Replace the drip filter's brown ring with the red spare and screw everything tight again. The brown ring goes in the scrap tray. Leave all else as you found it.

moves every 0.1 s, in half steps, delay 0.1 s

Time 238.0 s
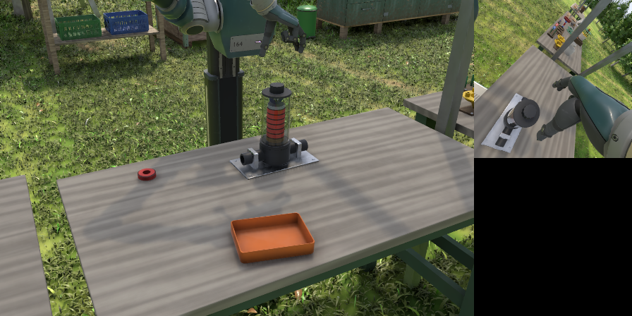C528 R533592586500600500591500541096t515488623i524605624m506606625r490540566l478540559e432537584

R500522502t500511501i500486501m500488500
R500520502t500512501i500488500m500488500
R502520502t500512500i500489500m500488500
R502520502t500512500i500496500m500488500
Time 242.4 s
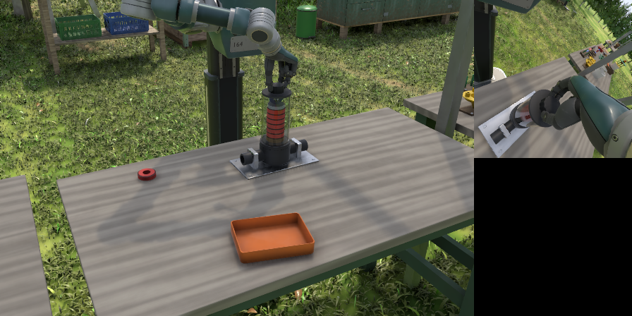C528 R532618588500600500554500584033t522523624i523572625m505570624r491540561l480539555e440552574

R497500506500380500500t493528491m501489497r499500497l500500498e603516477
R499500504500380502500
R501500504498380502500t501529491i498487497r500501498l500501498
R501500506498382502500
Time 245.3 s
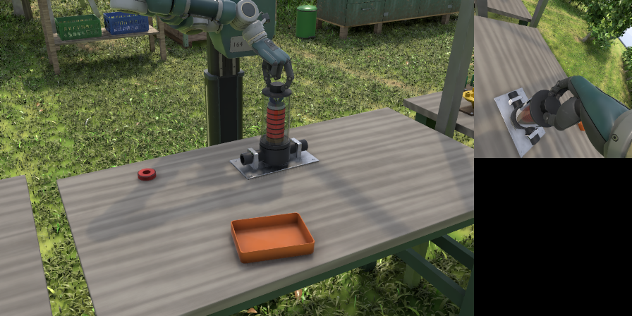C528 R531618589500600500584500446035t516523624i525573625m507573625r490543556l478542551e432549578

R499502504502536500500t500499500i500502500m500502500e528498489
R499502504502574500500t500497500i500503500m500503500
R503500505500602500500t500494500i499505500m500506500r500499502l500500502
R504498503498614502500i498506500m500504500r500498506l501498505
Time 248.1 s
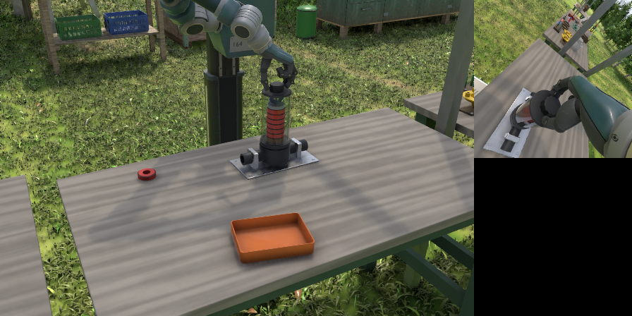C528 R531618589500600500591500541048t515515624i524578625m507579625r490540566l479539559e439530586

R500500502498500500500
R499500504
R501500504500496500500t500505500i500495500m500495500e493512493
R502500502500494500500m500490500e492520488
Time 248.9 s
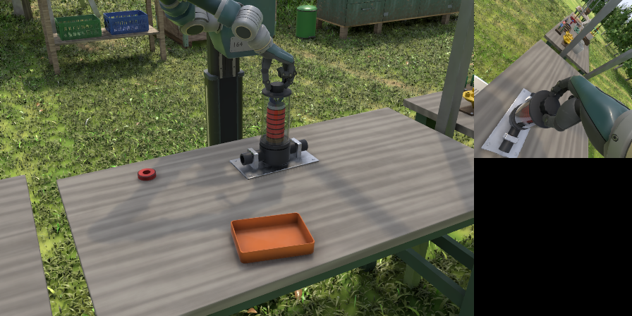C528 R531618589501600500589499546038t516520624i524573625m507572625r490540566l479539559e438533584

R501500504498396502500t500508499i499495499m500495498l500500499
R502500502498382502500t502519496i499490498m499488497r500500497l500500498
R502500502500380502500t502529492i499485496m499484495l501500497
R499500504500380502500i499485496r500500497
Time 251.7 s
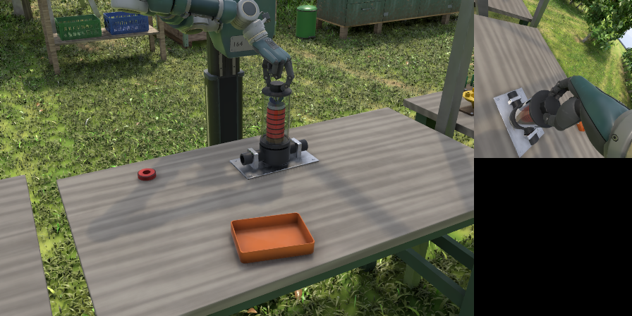C528 R531617589500600499586499448034t515522624i524571625m506571625r490543556l478542551e432549578

Rt500516496i499491498m500491497
R499502504502504500500t500506499i500497499m500497499
R499502504502516500500t500499500i500501500m500501500
R499502504502552500500t500498500i500501500m500501500e539504482
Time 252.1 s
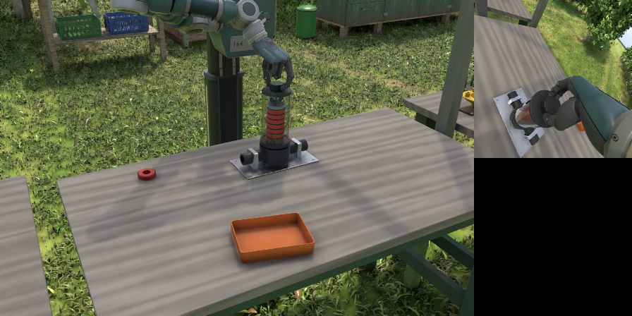C528 R531617589500600499584500446035t515522624i524572625m507572625r490543556l478542551e432549578

R499502504502588500500t500498500i499502500m500501500
R501502504502610500500t500497500i499501500m500501500
R501500504500618500500t500495500i499504500m500505500r500499501l500499501e637448495
R501498504498620502500i500505500m500504500r500500503l500499504
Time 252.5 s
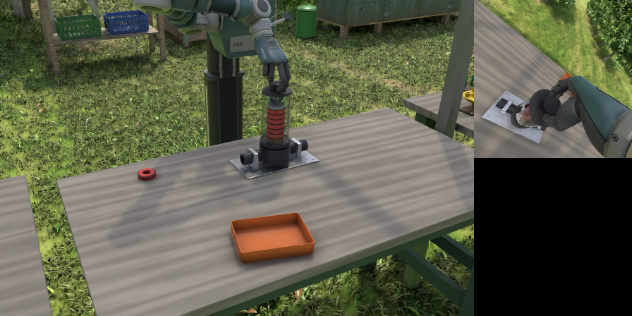C528 R531618589501600501535501406040t515519624i524575625m507574625r490543556l478542551e448547574

R500498502498622502500i500503500r500499504l500499503e621466514
R500498502500622502500r500499503l501499506e604452532
R500498502502622500500r500497504l501499504e583456534
R502496502500622500500r500498504l501499504
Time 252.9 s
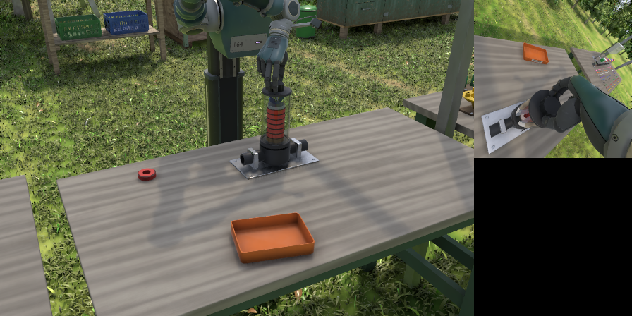C528 R531617589500600500450500413047t515516624i524578625m507578625r490542560l478540556e474537577

R502498502500620500500r500498503l500500502
R500500502502620500500r500500502e523514498
R500500502502620498500r500500502l500500501
R502498502500620498500
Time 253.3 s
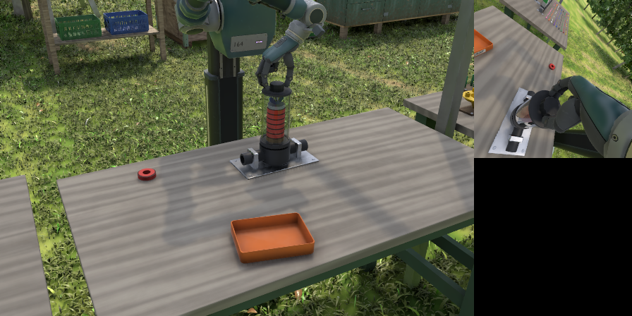C528 R531617589500600500401500484048t515515624i524578625m507578625r490540564l478539559e484537579

R502500502500620500500
R502500502502620500500r500501501
R500500502502620498500
R500498502500618498500
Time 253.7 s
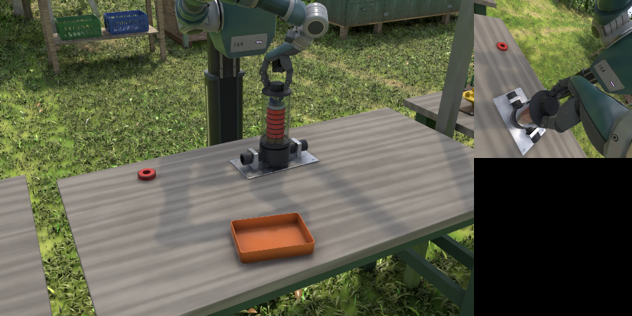C528 R531617589500600500425500566048t515515624i524578625m507578625r490540566l478539560e479540576

R500498502500618500500
R501498504500620498500
R501498504500620498500e402484514
R499498504500620498500
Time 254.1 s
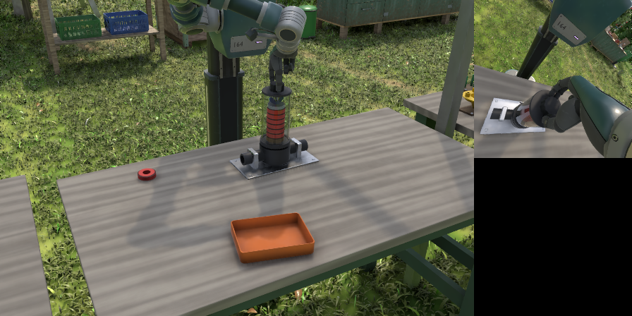C528 R531617589500600499491501600048t515515624i524578625m507578625r490540566l478539560e462540575

R500500502500620498500e398490526
R502500502500620498500
R501500504500616498500
R503496507500578498500
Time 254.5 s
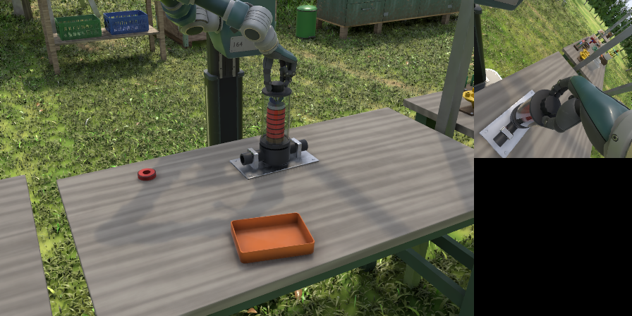C528 R531618588499600500579500562048t515515624i524578625m507578625r490540566l478539560e443535581

R503498507498532498500
R502500502
hold
hold
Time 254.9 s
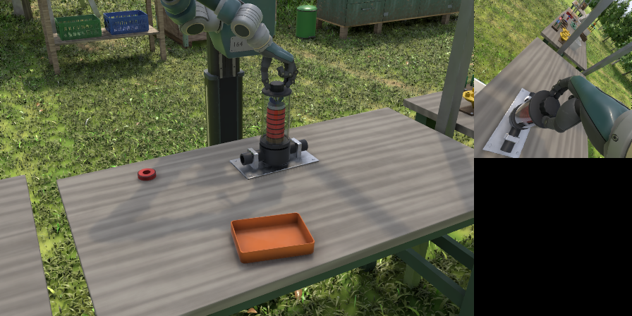C528 R531617589500600500592500540048t515515624i524578625m507578625r490540566l478539560e440528587

hold
R501500504500500500500
R501500504
hold
hold
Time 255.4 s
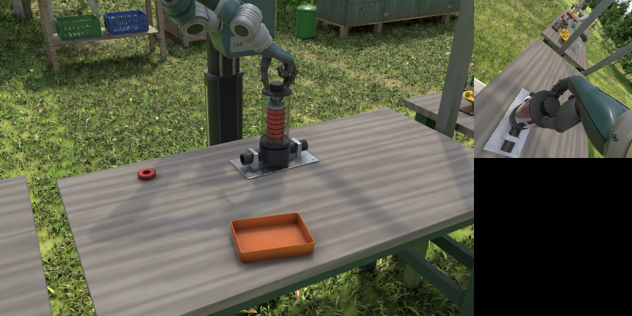C528 R531617589500600500591500540048t515515624i524578625m507578625r490540566l478539560e440528587

R501500504500496500500t500502500i500498500m500498500e491516490
R501500504500490500500t500505500i500495500m500495500e488524486
R500500502500488500500i500495500m500495500e490526484
R500500502500482500500t500504500i500495500m500495500
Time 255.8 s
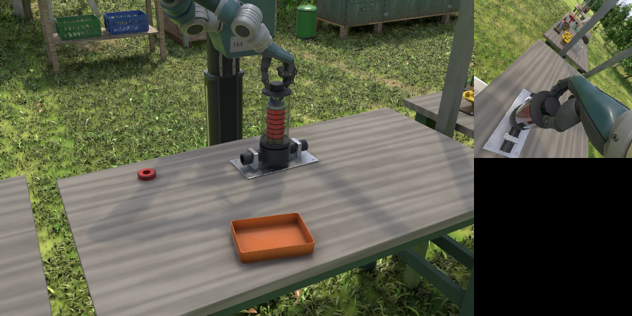C528 R531617589500600500590499544042t515518624i524575625m507575625r490540566l478539560e439530586

R502498502498446502500t500503500i500495500m500495500
R502500502498406502500t500503500i500496500m500499500
R502500502498384502500t500499500i500499500m500498499
R502500502500380500500t500511498i499495499m500494498r500500499l501500499
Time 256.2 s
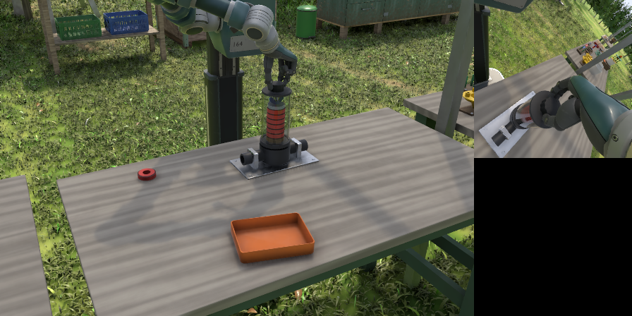C528 R531617589500600500559500581037t516520624i524572626m507573626r490540566l478539560e442539579

R499500504500380502500t501522495i499489497m499488496r500500497l501500497
R499500504498380502500t501530491i498485496m499486495
R499500506498380502500r500500497e597508492
R499500506500380502500i498485496m500486495r500500497l500500498e594490506
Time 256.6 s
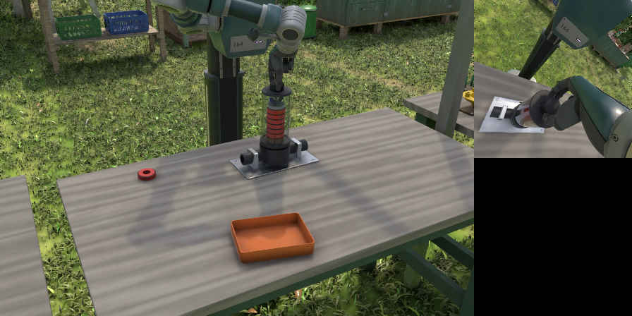C528 R531617589501600500475501597034t516522624i524571625m506571625r490540563l479539557e460547572

R499500506500380502500t500528492m500487496l501500498
R499500506498382502500t500527492i499487497r500500497l501501498
R497500506498382502500t499525493i499488497m500489497r500500497l500501498e553490513
R499500506498380502500t499522494i499489498m501490497l500500498
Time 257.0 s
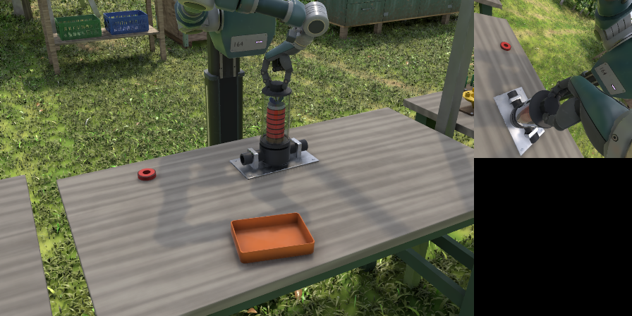C528 R531617589501600501410501544034t517521624i524570625m505570625r490540560l479540555e477546573

R499500506498380502500t498520495i499491498m501491498r500501497l500500498e525474518
R497500504498380502500t498518496m500492498l500501498e511450528
R497500504498380502500t497517496i498492498m500492498e494450525
R497500506498380502500t497516496m500493498r499501499l500501499
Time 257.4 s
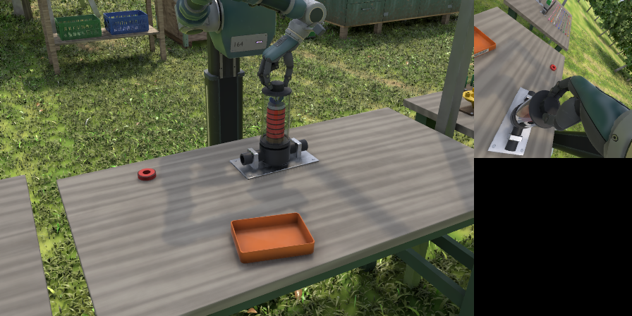C528 R531617589501600501405501470034t517521624i525570625m506571625r490541558l479540552e483539577

R497502504498380500500l500501499e449486500
R497502504500378500500t497517496i499491498m500492498r500501499
R497502506500378500500t498520495i499490498m500490497r500501499
R497502506500380500500t498522495i499489498r500502499
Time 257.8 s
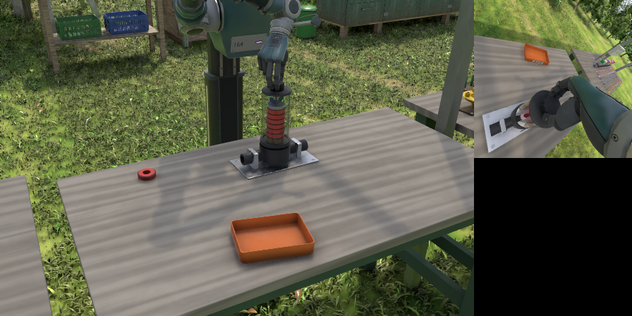C528 R532617589500600500473500404034t516521624i524571625m506571626r490542556l478542551e474535578

R497502506500380500500
R497502506500380498500
R497502506500386498500t499520495
R497502506500394498500t499518495i498490497e380548516
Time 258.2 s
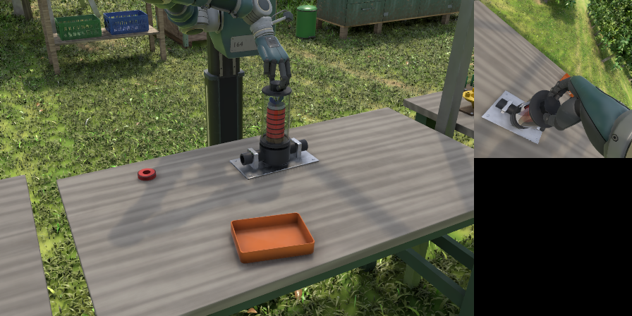C528 R532616589499600500546500411034t515522624i525571626m507571626r490543556l478542551e448542576

R499502506498424498500t499517496m500490497
R499500506500464498500t498516496i498490498m500491497
R499500506500490498500t499517496m500490497
Rt499518496i498489498m500489497
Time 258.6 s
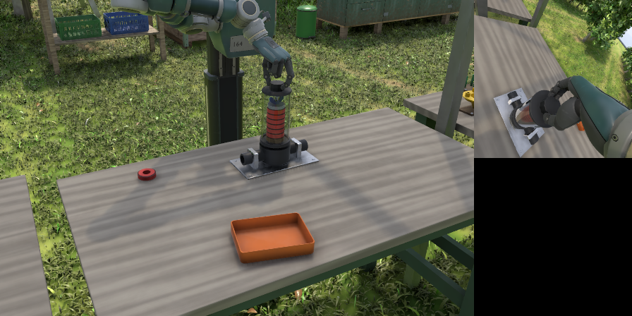C528 R531616589500600499585500448034t515522624i524571625m507572626r490543556l478542551e433549578

Rt499519495
Rt499517496m500490497
R499502504502502500500t500508499i499495499m500495499
R499502504502508500500t500499500i501500500m500499500
R497502506502536500500i500501500m500501500e524506488
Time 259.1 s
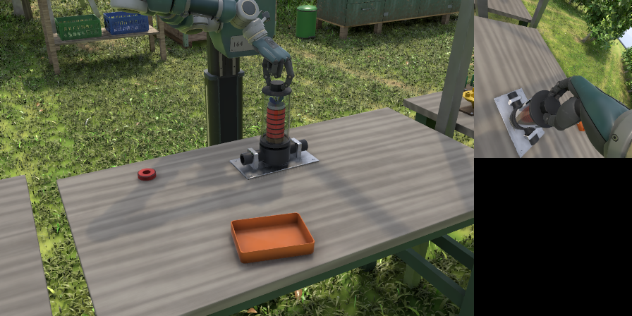C528 R531616589500600499585500447035t515522624i524571626m507572626r490543556l478542551e432549578

R497504506502574500500t500499500i500502500m500502500
R499504504502602500500t500498500i499502500m500501500
R501500504500616500500t500496500i499502500m500502500e634452490
R501498504500620502500t500495500i499505499m500505499r500499502l500500502e639450503
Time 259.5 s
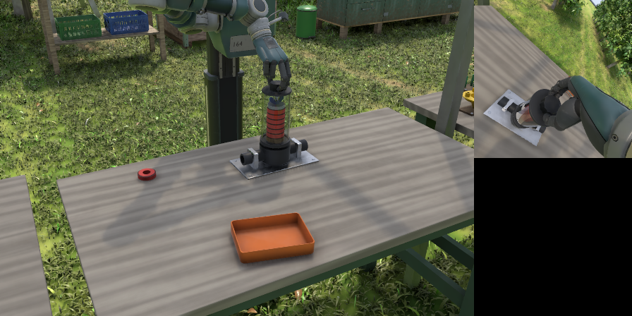C528 R531617589501600501544501410040t515520624i525575626m507575626r490543556l478542551e445547574

R501498504500622502500i499504499m500504499r500498506l501498505
R501498504500622502500r500498504l500498503e612468519
R500498502500622500500i499500500r500498506l501498505e595454536
R500498502498622500500i500499500r500499505l500500503e574466533
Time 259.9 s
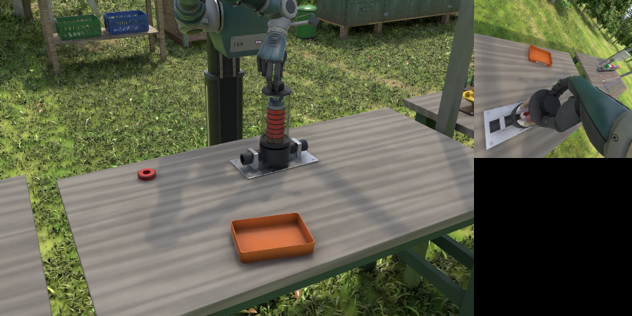C528 R531617589500600501459501409048t515516624i524579625m507579625r490541560l478540555e471539576

R501498504500622500500m499499500
R502500502502620500500l500500502
R502500500502620500500r500500501e515514494
R500500502500620500500r500500501
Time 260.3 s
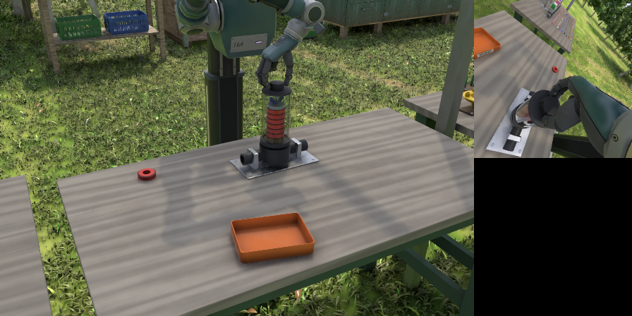C528 R531617589500600500403500475048t515516624i524578625m506578625r490540565l478540558e483536579

R501498504500620500500
R501498504500620498500
R500500502502620498500
R500500502502618498500
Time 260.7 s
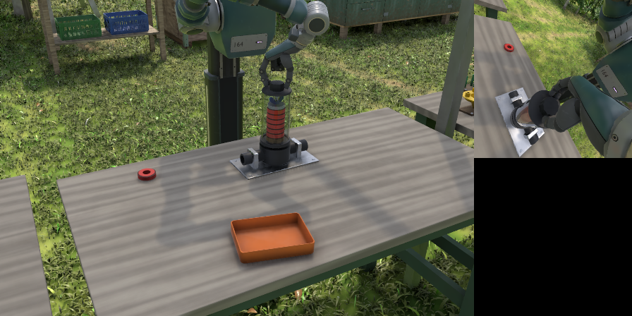C528 R531617589500600499419501559047t515516624i524578625m506578625r490540566l478540559e480538577

R500500502500618498500
R500498502500620500500
R501498504502620498500
R501498504500620498500
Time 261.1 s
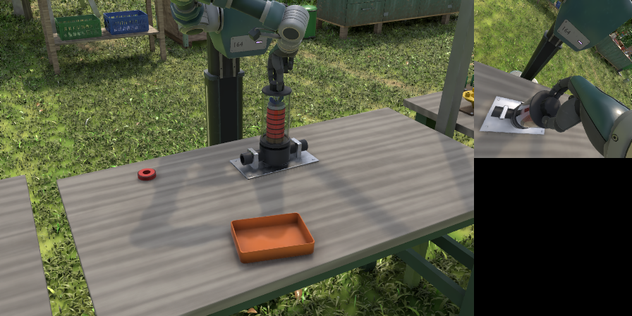C528 R531617589500600500494500600047t515516624i524578625m506578625r490540566l478540559e464539575

R500500502500620498500e399488524
R501500504500618498500e404484530
R501500504500618498500
R501498504500598498500
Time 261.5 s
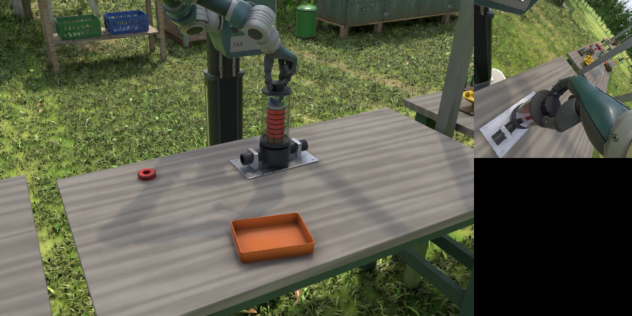C528 R531617589500600500573500569047t515516624i524578625m506578625r490540566l478540559e444536580

R501496504498552498500
hold
R502502502500500500500
hold
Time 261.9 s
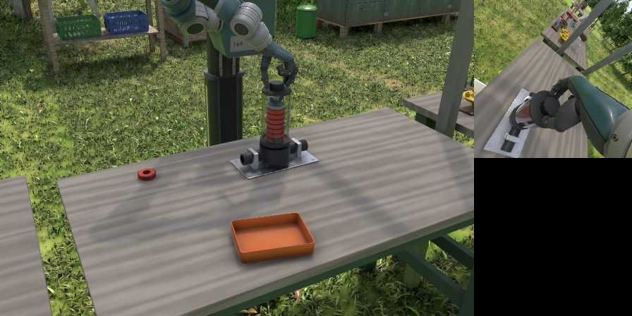C528 R531617589500600500592500540047t515516624i524578625m506578625r490540566l478540559e440528588

hold
R501498506498494500500t500505500i500495500m500495500
R501498504498490500500t500510500i500490500m500490500e492520488
R502500502500490500500t500504500i500499500m500499500
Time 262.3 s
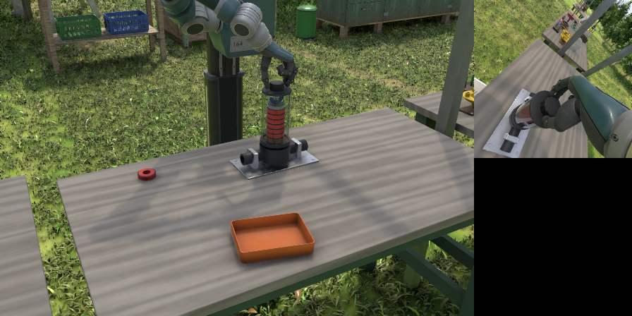C528 R531617589501600500590500543043t515518624i524576625m506576625r490540566l478540559e439528587

R500500502500482500500t501512498i499496500m500496499r500500498l501500499e491530482
R502500502500444502500t502522494i499492498m500492496r500500497l501500497
R502500502498404502500t502528491i499487497m500487495
R504500503498386502500t501526492r500500497
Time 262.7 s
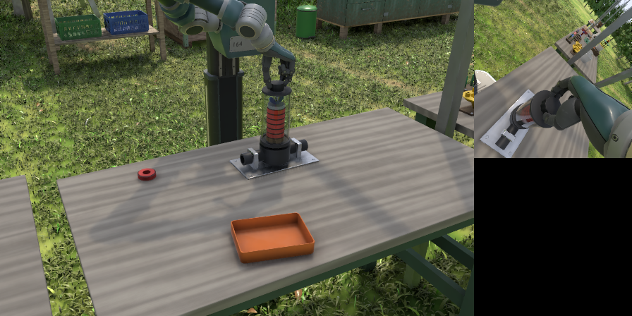C528 R531617589500600500574500567034t517523624i523572625m506573625r490540564l479540557e439535582

R503498505500380502500t500528491i499486497m500485496r500500497l500500498
R503498507500380502500l500500498e598526470
R501498506500380500500i498487497r500500497l500501498
R501498506498378500500l501501498
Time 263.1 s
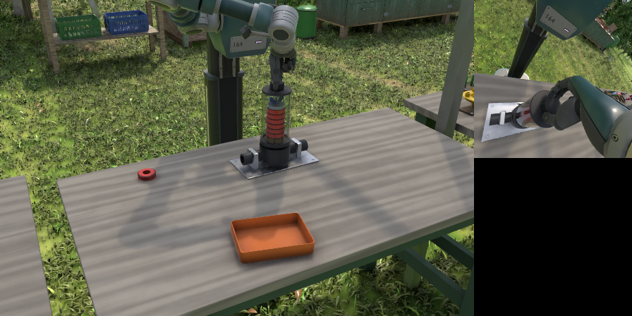C528 R531617589500600500498500600033t517523624i524571625m506572625r490540561l479540555e456545573

R501498506498378502500m500487496r500501497l500501498e597496504
R501498506497380504500e587482515
R501498508497380504500
R499498508498378502500t499529491r500501498l500501498
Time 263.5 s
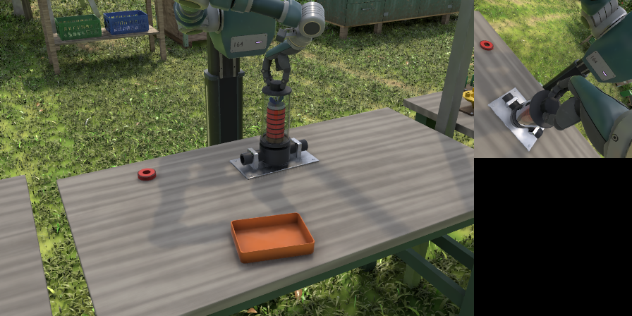C528 R531616589501600500422501563033t517523624i524571625m506571625r490541558l478541552e474544573

R499498508498378502500e536488512
R499498508498380502500e525472518
R499498508498380502500t497528491i499489497m500488496r499502499e513450529
R497498508498378502500e494452525
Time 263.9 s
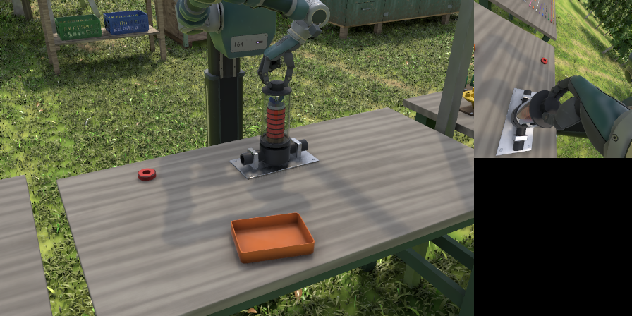C528 R532616589501600500402501481033t518522624i524571625m506571625r490542556l478542551e482541576

R497498506498378502500e472470511
R495498505500378502500
R495498505500378502500e430494494
R495498505498378502500
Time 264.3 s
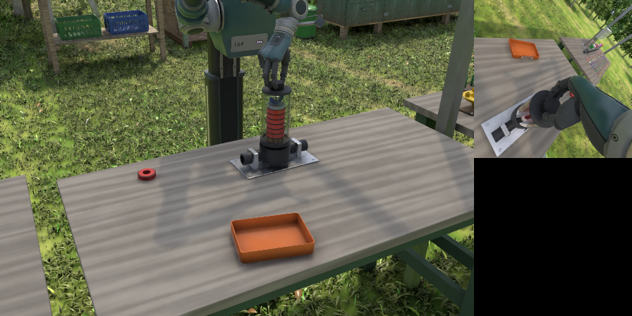C528 R532616589501600500443501418033t518523624i524571625m506571625r490543556l478542551e477535579

R495498505498380500500
R495498505500380500500t496527491
R495498505500380500500
R499498504498386498500
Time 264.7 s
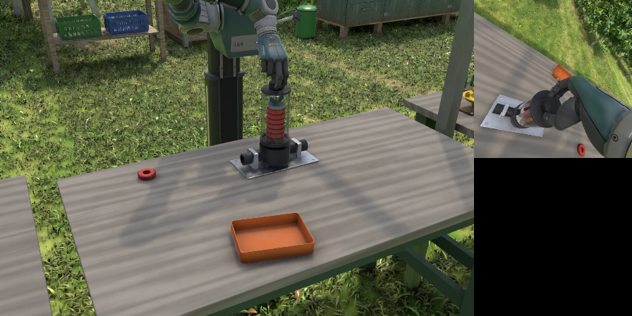C528 R531616589499600501536501407033t514523624i524571625m506573625r490543556l478542551e455538576

R501498504498394498500
R503498505498422498500t503527491m500485495
R503498505498462498500
hold
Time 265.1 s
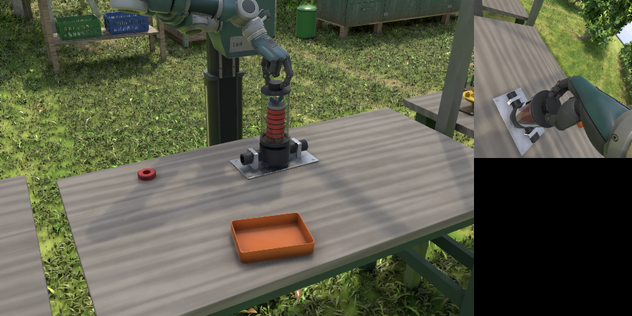C528 R531616589500600499585499447033t512524624i524571625m506573625r490543556l478542551e432549578

hold
R501492504
R499468504502500500500t505527491i498488497e490482512
R502440502500498500500e484468522
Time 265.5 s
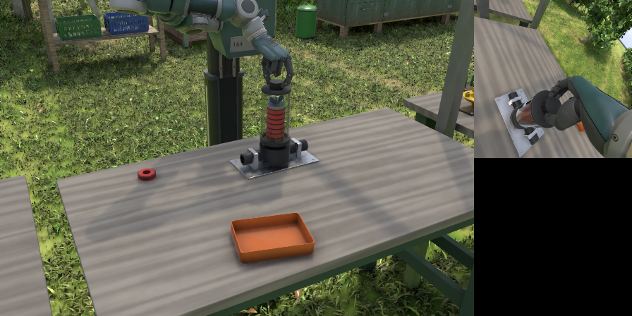C528 R531615589500600500586500448033t512524624i524571625m506573625r490543556l478542551e431550578

R501412504500496500500e481464527
R501396506500496500500e481464529
R501390504500496500500e483466528
R503394505500496500500e490470525
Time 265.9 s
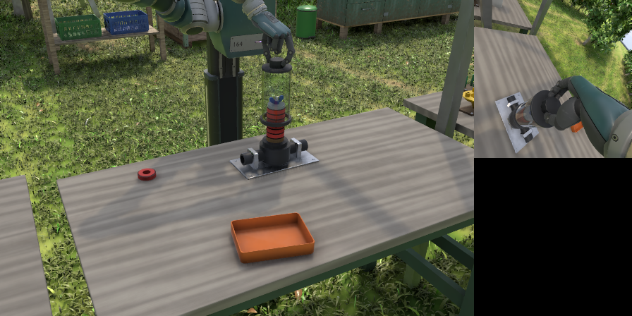C528 R531596589500600500587500450033t514524624i524571625m506573625r490543556l478542551e428542583

R507404505e499472518
R515420509500498500500e510472512
R536446514500498500500e534468504
R559470522e558466495
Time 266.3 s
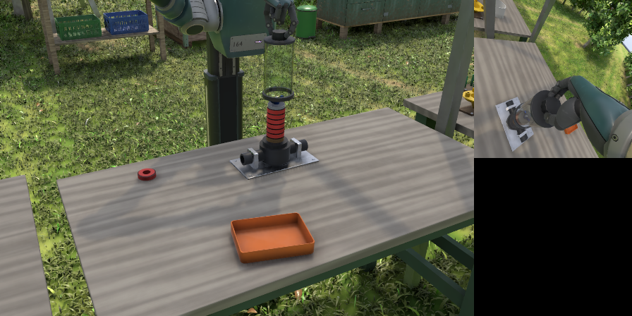C528 R533577590500600500588500452033t514524624i524571625m506573625r490543556l478542551e428535587

R578488529e576464492
R586496531e584464494
R576500529t504527491e578472497
R563508525e563482498
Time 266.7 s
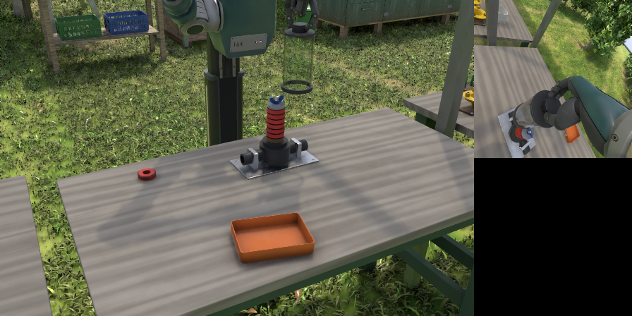C528 R549575595500600500588500452033t514524624i524571625m506573625r490543556l478542551e444527586

R550526518
R544544516
R546564516
R552578519
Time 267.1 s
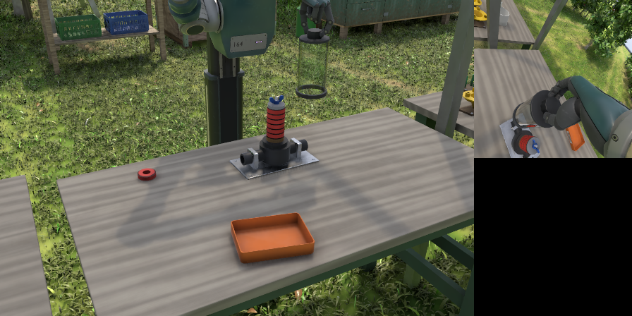C528 R560582599500600500588500452033t515524624i524571625m506573625r490543556l478542551e457525586

R555588521e579512491
R557590522
R557590522498500500500
R557588522
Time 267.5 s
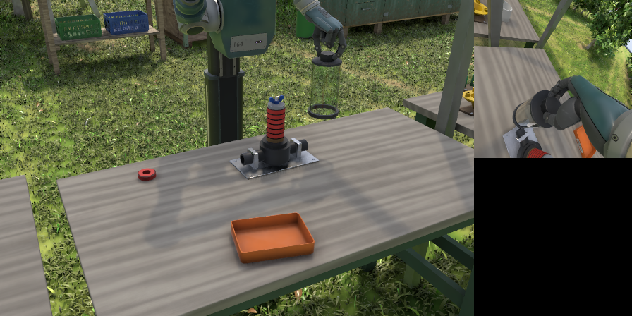C528 R571601603500600500588500452033t516524624i524571625m506573625r490543556l478542551e473527583

R556586519
R552584519
R538580515e565542499
R525574510
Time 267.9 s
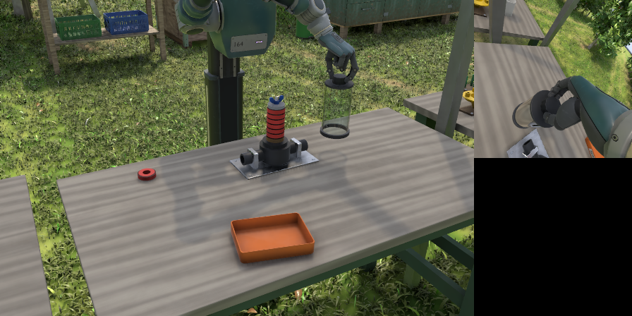C528 R583620607500600500588500452033t516524624i524571625m506573625r490543556l478542551e491536582

R509566506
R502556502500500500500
R498538500
R500522500t503527491i497487497m500485495e504530488
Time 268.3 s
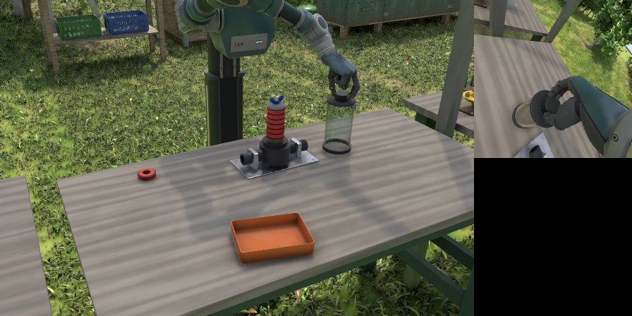C528 R585633608500600500588500452033t516524624i524571625m506573625r490543556l478542551e499544581

R500510502
hold
hold
Rt501514497i499493499m500492498
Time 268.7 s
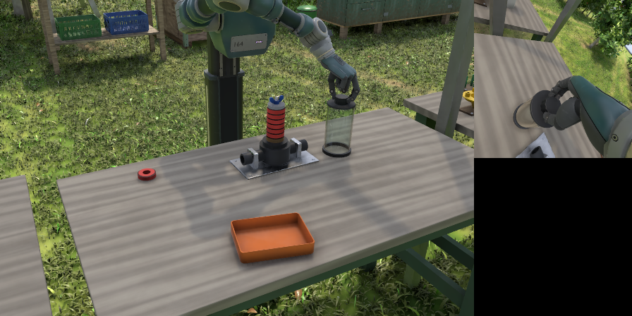C528 R585635608501600500588499452033t516524624i523572625m506573625r490543556l478542551e500548579

Rt499500500i500499500m500499500
R498500502t500499500i500501500m500501500
Rt500499500i500502500m500502500
Rt500499500i500502500m500502500
R498498502t500498500i500503500m500503500
R498480502t499491500i500507500m500507500r500498504l500499503
R500458502t499493500i500508500m500505500
R499442504i500504500m501502500r500498507l501498506
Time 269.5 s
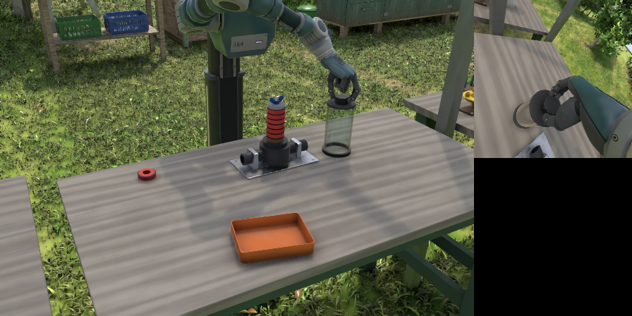C528 R585633608500600500588500452043t516519624i524577625m506578625r490543556l478542551e499547580

R499442504i500499500r500500504l500499503
R501462504r500500504l501498503
Rm500499500l501499503
Rr500500502
